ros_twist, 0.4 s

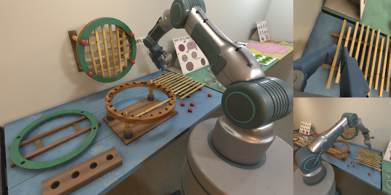R 741 -240 94, 7 -49 -87, -98 -17 1, 17. Base. Camera -91 427 516, 71 -45 -54, -53 -85 0

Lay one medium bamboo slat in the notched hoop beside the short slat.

twist: {linear: {x: 0.002, y: 0.000, z: -0.009}, angular: {x: 0.00, y: 0.00, z: 0.00}}
gripper: {position: 0.017}
cmd_vel: {linear: {x: 0.000, y: 0.000}, angular: {z: 0.000}}
